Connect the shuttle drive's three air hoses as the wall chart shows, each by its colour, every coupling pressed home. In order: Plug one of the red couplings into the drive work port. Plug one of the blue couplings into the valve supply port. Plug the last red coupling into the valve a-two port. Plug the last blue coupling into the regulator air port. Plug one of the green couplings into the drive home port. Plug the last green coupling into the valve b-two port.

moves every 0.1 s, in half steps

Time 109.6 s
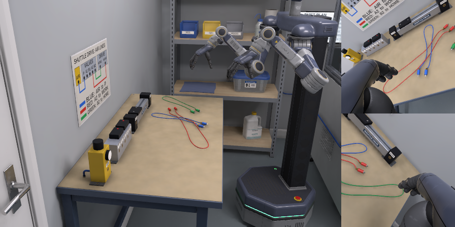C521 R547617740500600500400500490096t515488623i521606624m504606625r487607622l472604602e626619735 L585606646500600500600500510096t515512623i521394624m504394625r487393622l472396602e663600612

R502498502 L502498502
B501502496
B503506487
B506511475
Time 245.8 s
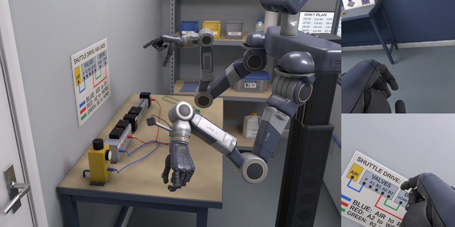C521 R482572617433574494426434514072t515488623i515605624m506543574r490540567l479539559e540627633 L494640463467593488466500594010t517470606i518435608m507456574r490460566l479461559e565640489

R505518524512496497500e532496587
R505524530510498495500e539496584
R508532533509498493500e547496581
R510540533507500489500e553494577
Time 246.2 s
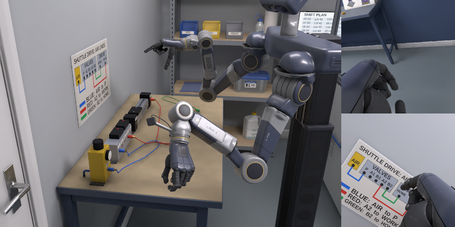C521 R483579624437577500423437506072t515488623i515605624m506543574r490540567l479539559e549626652 L494640463467593488466500594010t517470606i518435608m507456574r490460566l479461559e565640489

R512548535504500485500e558494570
R514554537502500484500e563494564
R518558536500502482500e567492557
R522560536496504480500e568492551
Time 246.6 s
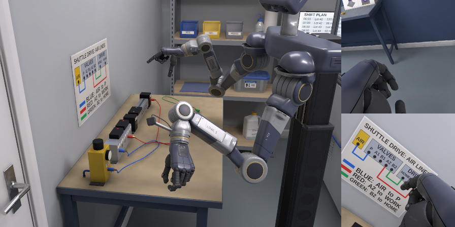C521 R486592632447585502415447506072t515488623i515605624m506543574r490540567l479539559e563624667 L494640463467593488466500594010t517470606i518435608m507456574r490460566l479461559e565640489

R526562535494504481500e569492545
R530564535494504479500e571492539
R534564533492506479500e570492531
R537562530490506479500e567492525
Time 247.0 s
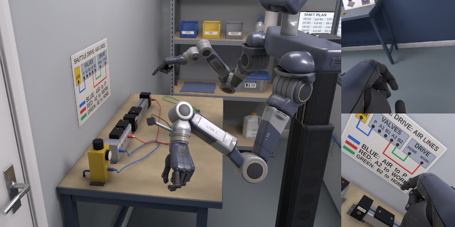C521 R493607639461592498408462513072t515488623i515605624m506543574r490540567l479539559e579623675 L494640463467593488466500594010t517470606i518435608m507456574r490460566l479461559e565640489

R537558526488506479500e564492519
R537554524486508481500e560490514
R538550520486508483500e557492510
R538546518488508483500e553494508
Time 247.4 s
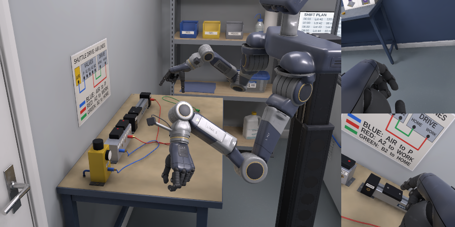C521 R502620644474596490405477521072t515488623i515605624m506543574r490540567l479539559e593622678 L494640463467593488466500594010t517470606i518435608m507456574r490460566l479461559e564640489

R536540514488508485500e547492503
R533534510487508487500e542492501
R531530507489506489500e536494500
R527526505491506491500e528496499
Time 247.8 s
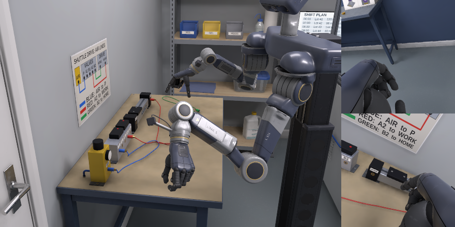C521 R509627647482597482405488528072t515488623i515605624m506543574r490540567l479539559e604620678 L495640463467593488466500594010t517470606i518435608m507456574r490460566l479461559e564640490

R521520506491506493500e522496500
R516514502493504495500e518496500
R512510503495502494500e512496501
R510506501
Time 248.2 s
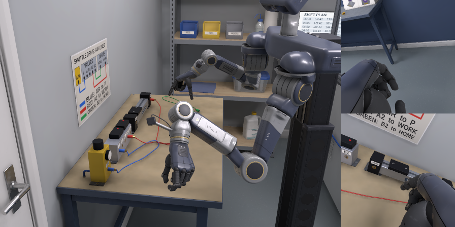C521 R512631647486597478405494531072t515488623i515605624m506543574r490540567l479539559e608620678 L494640463467593488466500594010t517470606i518435608m507456574r490460566l479461559e564640489

hold
hold
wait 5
R502500502t500501500i500498501
R500508518498492502500t500509502i500485502
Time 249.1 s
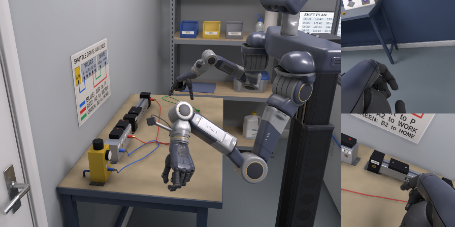C521 R512631647486597478405494531072t515488623i515605624m506543574r490540567l479539559e609620678 L494640463467593488466500594010t517470606i518435608m507456574r490460566l479461559e564640489

R500518536496482502500t500512501i500483499
R502526554496476504500t500514499i500487496e520540464
R507532566497470506500t500511495i500490486e500568442
R512538571497468506500t500511489i501489485e488558447
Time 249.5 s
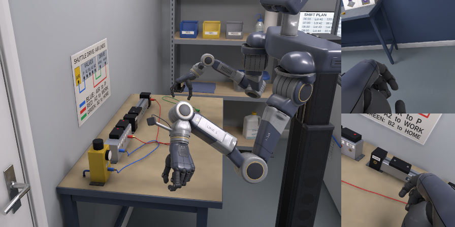C521 R512637659488596473401491514045t515504623i515584619m506543574r490540567l479539559e612628670 L495640463467593488466500594010t517470606i518435608m507456574r490460566l479461559e564640489

R514538573497466506500t500511484i501490488e480538466
R520538574496466504500t501511487i502490495e470526479
R526538576496466504500t501512493i501491499e463518490
R532538575496464504500t501510498i501495500e469502507
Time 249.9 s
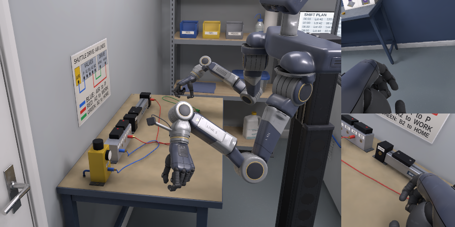C521 R516645675492594467401487489023t516519607i517570608m506543574r490540567l479539559e606635664 L494640463467593488466500594010t517470606i518435608m507456574r490460566l479461559e564640489

R538538574496464504500t501510499i500495500
R546538575496466504500t500501499i500497499r500500499
R552538575496466504500t500506497i502489495m500500498r500500497l500500498
R556536572496468504500t500499500i500498500m500501500r500500499l500499500
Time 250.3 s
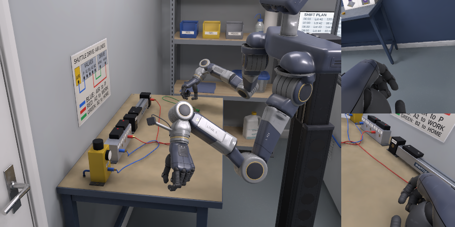C521 R527655694499592461410482461010t517528605i518562605m506543573r490540565l479539558e603629672 L495640463467593488466500594010t517470606i518435608m507456574r490460566l479461559e564640489

R557534566496470502500t501502501m500500501r500500501l500500501
R557530558498474502500t500501500i500499501m500500501r500500501l500500501
R550524549498478502500t501512496i502488495m500500498r500501498l500501498
R540518536498482502500t500502499i500498499m500500499r499500500l501500500
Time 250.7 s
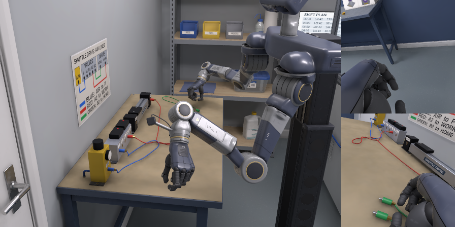C521 R539662706504591459419479445001t518534604i519557605m506544573r490541565l479540558e597619680 L494640463467593488466500594010t517470606i518435608m507456574r490460566l479461559e564640489

R529512525500488500500t500498502i499505502m500500501r500500501l500500501
R515506512
hold
R504498498t500499500
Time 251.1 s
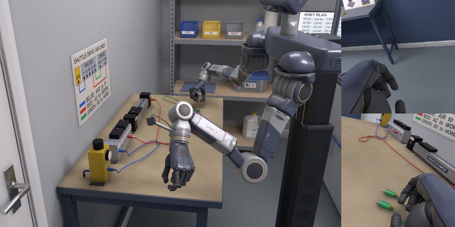C521 R541663709506591459421479443009t517530607i518564608m506543574r490540566l478539560e594615683 L494640463467593488466500594010t517470606i518435608m507456574r490460566l479461559e564640489

R504498498500498500500
hold
hold
hold
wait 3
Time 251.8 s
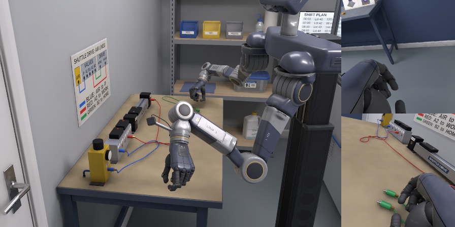C521 R542663709506591459421479442010t517530606i518564608m506543574r490540566l478539560e594615683 L494640463467593488466500594010t517470606i518435608m507456574r490460566l479461559e564640489

R502498496
hold
hold
hold
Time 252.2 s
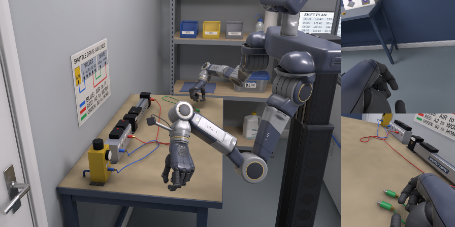C521 R542663708506591459421479442010t517530606i518564608m506543574r490540566l478539560e594615683 L494640463467593488466500594010t517470606i518435608m507456574r490460566l479461559e564640489

R494510481
R486524465
R488530463502500500500e514528480
R491532471e510520485
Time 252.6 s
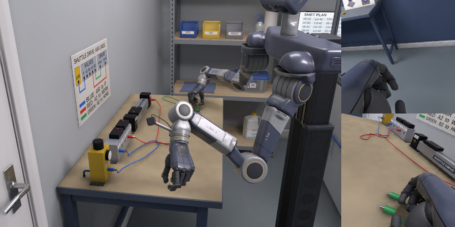C521 R539668702506591460421480441010t517530606i518564608m506543574r490540566l478539560e596620679 L494640463467593488466500594010t517470606i518435608m507456574r490460566l479461559e564640489

R496532482
R499528492500500500500
R502518498505500493500t500504499i500496499m500500499r500500499l500500499
R504508502511500487500t500502500i500498500m500501500r499500500l501500500
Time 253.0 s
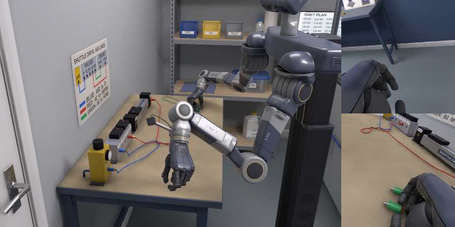C521 R539674701510592462421484441007t517531606i518563607m506543574r490540566l478539559e596622678 L494640463467593488466500594010t517470606i518435608m507456574r490460566l479461559e564640489

R506500501512500485500t501505498i501495498m500500499r500500499l501500499
R506500499512500485500t501509496i502491496m500500497r500500497l500500497
R504500500t500499501i500501501m500500501r500500501l500500501
Rr500500501l500500501
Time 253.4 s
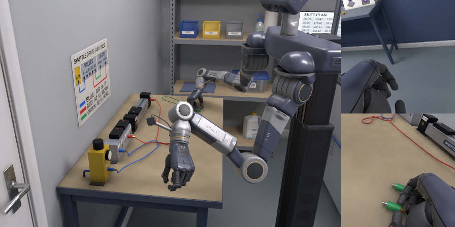C521 R539674702518593468420495440002t518535605i519560607m506544572r490540564l479539558e597622678 L494640463467593488466500594010t517470606i518435608m507456574r490460566l479461559e564640489

Rt499496502m500500502
Rt500502501i500496501
Rt500504500i500495500
Rt500505500i500494500
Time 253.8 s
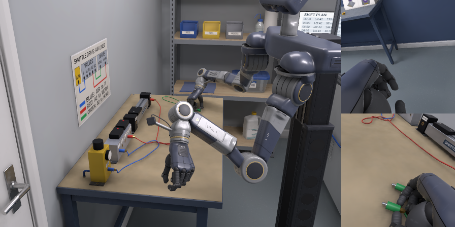C521 R539674702518593468420495440003t518534607i518560609m506543574r490540566l479539559e597622678 L494640463467593488466500594010t517470606i518435608m507456574r490460566l479461559e564640489

Rt500504498i501495497
Rt502514491i504485490m500500497r500500498l500500498
Rt504524483i506477481r500500497
Rt504526481i506476480m500500497r500500497l501500497
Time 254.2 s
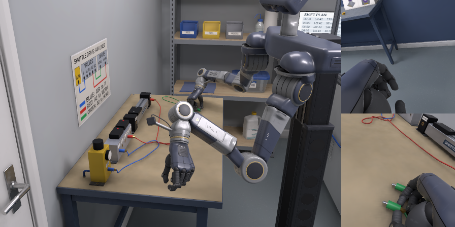C521 R539674702518593468420494440000t518536606i518558607m506544571r490540564l478539557e597622678 L494640463467593488466500594010t517470606i518435608m507456574r490460566l479461559e564640489

Ri506475481m500500497r500500497
Rm500500497r500500497l501501498
Ri506474480m500500497r500500497l501501498
Rm500500497r500500497l500500498
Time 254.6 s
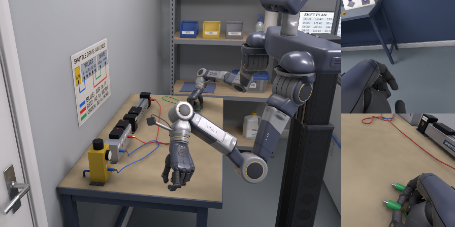C521 R539674702517593468420494440000t519537606i518559608m506544568r490540560l479540555e597622678 L494640463467593488466500594010t517470606i518435608m507456574r490460566l479461559e564640489

R502494498m500500497l500500498
R502470496500502500500m500500497r500501497l500500498
R497448494500506500500
R486448481500518500500m500501498l500501498
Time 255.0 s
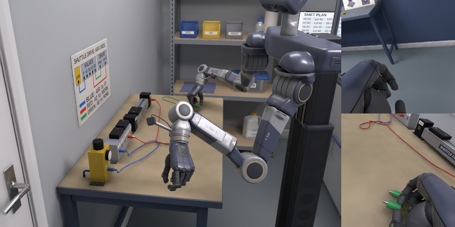C521 R539669701517593468419495442000t519537606i518559608m506544565r490541557l479540552e598622678 L494640463467593488466500594010t517470606i518435608m507456574r490460566l479461559e564640489

R474460467500530498500
R470472461500536498500r499501499e529530471
R470478461500536500500
R469480459500536500500
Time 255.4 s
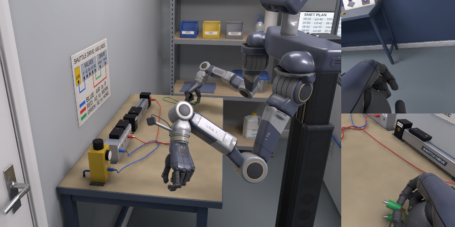C521 R531661692508593464406496467000t519537606i518559608m506545563r490542556l478541551e605628672 L494640463467593488466500594010t517470606i518435608m507456574r490460566l479461559e564640489

R467480459500538500500r500502499l500501500e507542455
R467480459500538500500e492548447
R467480459500538500500e479550440
R467482459500538500500e471546437
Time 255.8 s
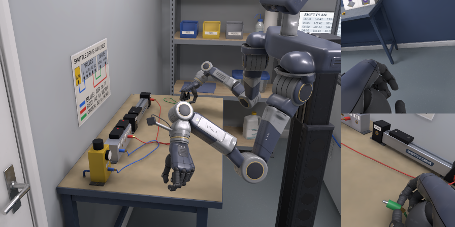C521 R523657684498593464400496496000t519537606i518559608m506545563r490543556l478542551e604639660 L494640463467593488466500594010t517470606i518435608m507456574r490460566l479461559e564640489

R467484459500538500500e469542437
R467486459500536500500e467536437
R469486459500536498500e469530439
R469488459500538498500
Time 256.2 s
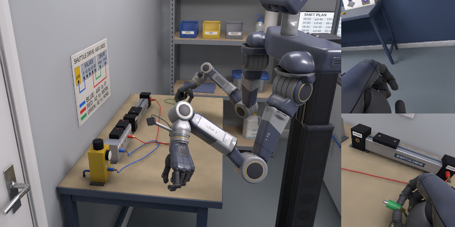C521 R515654675488593466403497525000t519537606i518559608m506545563r490543556l478542551e597647646 L494640463467593488466500594010t517470606i518435608m507456574r490460566l479461559e564640489

R469490459500538500500
R469494457500536500500
R467496457500536500500
R467496459500538500500
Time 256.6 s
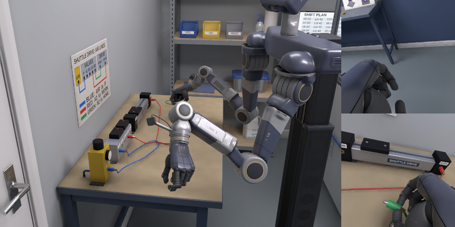C521 R507653666479593470415497552000t519537606i518559608m506545563r490543556l478542551e595650635 L494640463467593488466500594010t517470606i518435608m507456574r490460566l479461559e564640489

R467498459500538500500
R467500459500538500500
R467502459498538500500
R467506459498538500500
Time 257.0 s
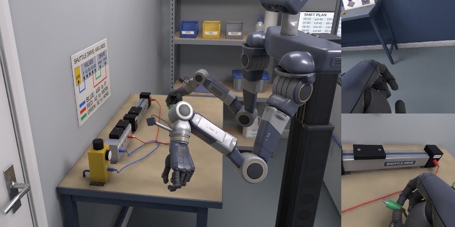C521 R499654657471593477433498574000t519537606i518559608m506545563r490543556l478542551e594651630 L494640463467593488466500594010t517470606i518435608m507456574r490460566l479461559e564640489

R467508459500538498500
R467510459500538498500
R467510459500538500500
R467512459500538500500
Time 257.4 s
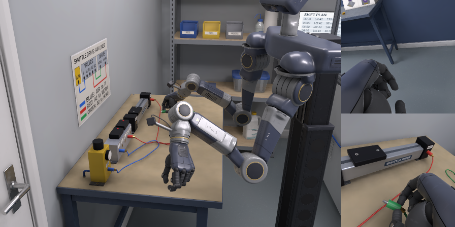C521 R492656649467593485454499589000t519537606i518559608m506545563r490543556l478542551e589651633 L494640463467593488466500594010t517470606i518435608m507456574r490460566l479461559e564640489

R467512459498538500500
R468512461498538500500e435480531
R466512461500536500500
R465512459500536500500
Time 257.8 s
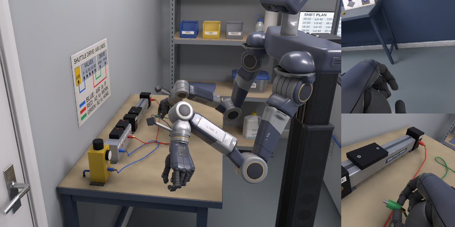C521 R483659639464593496485499599000t519537606i518559608m506545563r490543556l478542551e575647639 L494640463467593488466500594010t517470606i518435608m507456574r490460566l479461559e565640490

R467512459498538500500
R470512463498534500500
R471514471498528500500
R472518483498518500500
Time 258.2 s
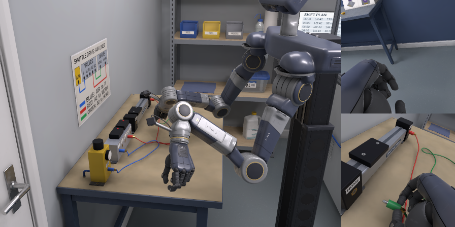C521 R476663632464593503509500600000t519537606i518559608m506545563r490543556l478542551e560641636 L494640463467593488466500594010t517470606i518435608m507456574r490460566l479461559e565640490

R477522492500510500500
R488514499
hold
hold
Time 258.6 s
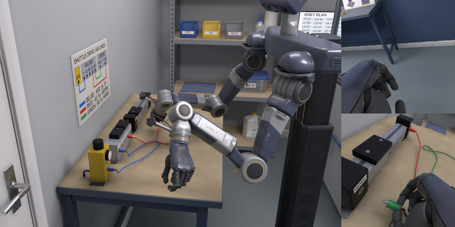C521 R473665632464593505512499599000t519537606i518559608m506545563r490543556l478542551e556640634 L494640463467593488466500594010t517470606i518435608m507456574r490460566l479461559e565640490

hold
R502500500
hold
Rt502524482i506474478
R502500502
hold
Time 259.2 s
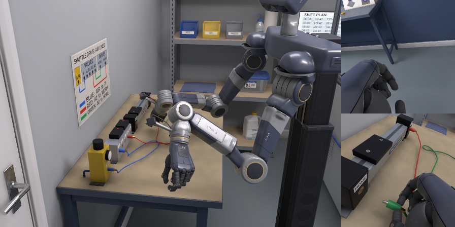C521 R473665632464593505511499599000t518537606i518559608m506545563r490543556l478542551e557640634 L494640463467593488466500594010t517470606i518435608m507456574r490460566l479461559e565640489

hold
hold
R484498502498502498500
R468496505498504496500
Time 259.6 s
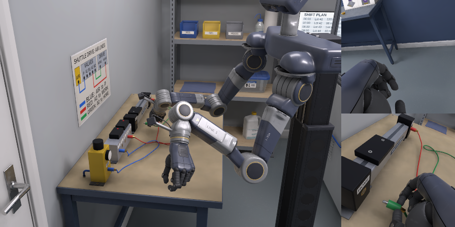C521 R471665632465594504512500599000t518537606i518559608m506545563r490543556l478542551e555639634 L495640463467593488466500594010t517470606i518435608m507456574r490460566l479461559e565640489

R464496506499504494500
R470498503500504496500
R476496505
R482496504500502500500
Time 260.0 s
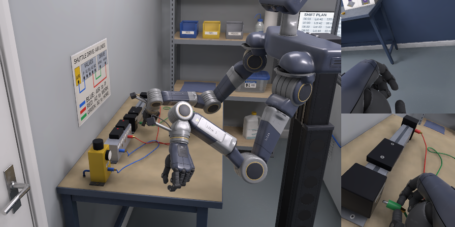C521 R464665633468595505515500599000t518537606i518559608m506545563r490543556l478542551e548634633 L494640463467593488466500594010t517470606i518435608m507456574r490460566l479461559e565640490

R486498503500504500500
R486498502500506500500
R486498502500508500500
R484496502500508502500
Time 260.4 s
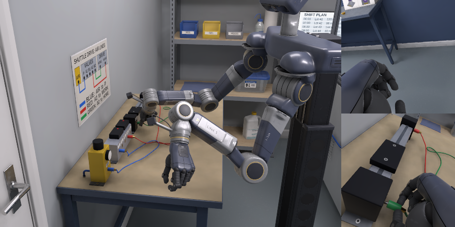C521 R462665633469595507520500598000t517537606i518559608m506545563r490543556l478542551e544631631 L495640463466593488466500594010t517470606i518435608m507456574r490460566l479461559e565640490

R482496502500508502500
R480498502500508502500
R480496502500508502500
R478494502500506502500
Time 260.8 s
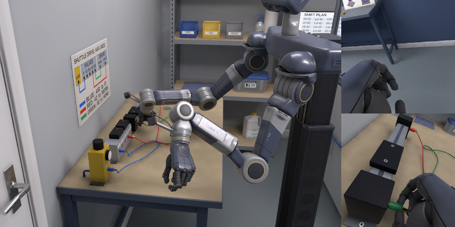C521 R460665633469595509527500596000t514538605i518559608m506545563r490543556l478542551e541629629 L495640463466593488466500594010t517470606i518435608m507456574r490460566l479461559e565639490

R476496503498504502500t507524482i506473480
hold
R488496501500496502500
R494498503500490502500
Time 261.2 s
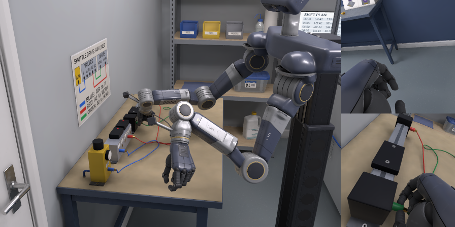C521 R459665634469595509528500596000t513538605i518560608m506545563r490543556l478542551e540627628 L495640463466593488466500594010t517470606i518435608m507456574r490460566l479461559e564639490

R498498502500488502500e508506517
R502498500500490500500
R502498500
R500498500500496500500
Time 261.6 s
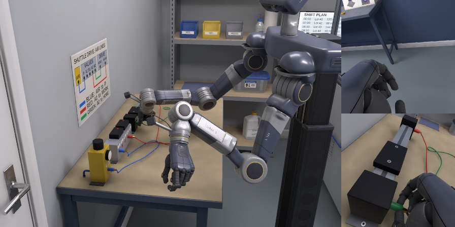C521 R459665634468595507522500598000t515538605i518559608m506545563r490543556l478542551e542629631 L494640463467593488466500594010t517470606i518435608m507456574r490460566l479461559e564640489

hold
hold
R502498500500500500500
hold
hold
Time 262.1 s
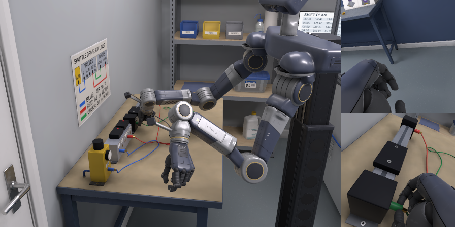C521 R459665634468595507521500598000t515538606i518559608m506545563r490543556l478542551e542629631 L494640463467593488466500594010t517470606i518435608m507456574r490460566l479461559e564640489

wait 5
Rt505523483i506474481
Rt502512492i502486492
R500498500t500499500i500499500
Rt499498500i498501500
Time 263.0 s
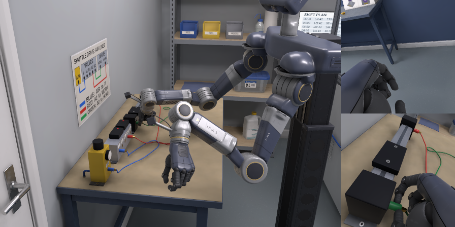C521 R460665634469595507522500598000t516537605i525559609m506545563r490543556l478542551e542629631 L495640463466593488466500594010t517470606i518435608m507456574r490460566l479461559e565640490

Rt499497500i494502499
Rt500497500i498503499
Rt501494502i499505499m500499503r500498502l500499502
Rt502495501i499504499m500500506r500499504l500499503
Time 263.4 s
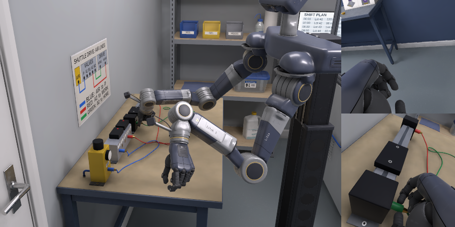C521 R459665633468595507521500598007t515533606i519564608m506544564r490543556l478542551e542629631 L494640463467593488466500594010t517470606i518435608m507456574r490460566l479461559e565640489

Ri499501499m500500506r500498507l501498505
R502498502m500500506l501499503
Rt501500500m500499505r500500504l501498503
Rr500500502l501499503
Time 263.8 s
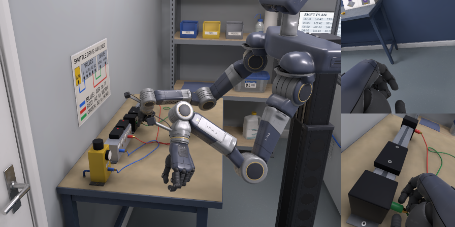C521 R459665634468595507521500598010t517529606i518565607m506544572r490541563l479540556e542629631 L494640463467593488466500594010t517470606i518435608m507456574r490460566l479461559e565640489

Rm500500502r500500502
R510484501500498500500l500500502
R524462501500496500500r500500501
R535460510500488500500r500499501l500500501
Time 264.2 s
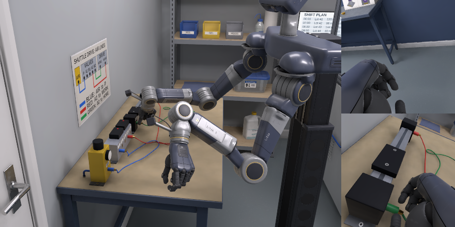C521 R460662634468595506520500598010t517530607i518565607m506543574r490541565l479539559e543630633 L494640463467593488466500594010t517470606i518435608m507456574r490460566l479461559e565640489

R539474526500474500500
R540486536498466500500
R541490540498464502500
R541490540500464502500
